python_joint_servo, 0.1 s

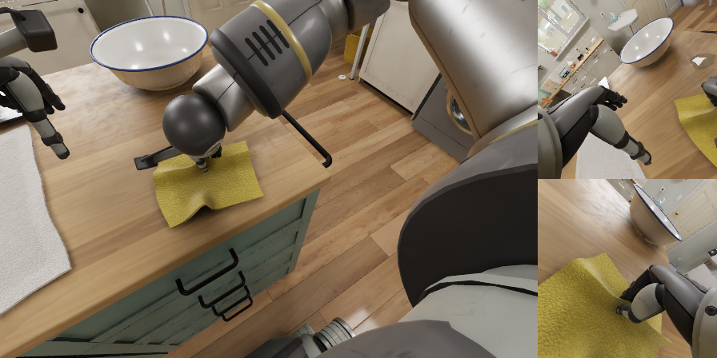R joints -53 148 58 124 -133 76 -65, 588 -84 874, 0 0 -100, 98 -20 0, 2, tips 12 26 104, 17 40 105, 3 42 103, -11 39 102, -23 40 92. L joints 113 39 -74 124 61 -98 80, 593 72 1042, 0 0 -100, -100 0 0, 81, tips 13 10 103, 18 -89 104, 3 -90 105, -11 -90 102, -24 -88 86. Torso joints 168. Camera 253 -38 1251, 49 -30 -81, -52 -85 0
right.servo_j([-0.923, 2.579, 1.014, 2.173, -2.314, 1.321, -1.130])
right.gripper.move(0.002)
right.move_thumb(0.012, 0.026, 0.104)
right.move_index(0.017, 0.040, 0.105)
right.move_middle(0.003, 0.042, 0.103)
right.move_ring(-0.011, 0.039, 0.102)
right.move_little(-0.023, 0.040, 0.092)
left.servo_j([1.980, 0.675, -1.295, 2.173, 1.063, -1.716, 1.390])
left.gripper.move(0.081)
left.move_thumb(0.013, 0.010, 0.103)
left.move_index(0.018, -0.089, 0.104)
left.move_middle(0.003, -0.090, 0.105)
left.move_ring(-0.011, -0.090, 0.102)
left.move_little(-0.024, -0.088, 0.086)
torso.move(0.168)

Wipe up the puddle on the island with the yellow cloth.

right.servo_j([-0.928, 2.580, 1.010, 2.169, -2.320, 1.320, -1.128])
right.gripper.move(0.000)
right.move_thumb(0.015, 0.048, 0.097)
right.move_index(0.016, 0.029, 0.100)
right.move_middle(0.003, 0.040, 0.103)
right.move_ring(-0.011, 0.038, 0.102)
left.servo_j([1.981, 0.674, -1.295, 2.171, 1.063, -1.716, 1.388])
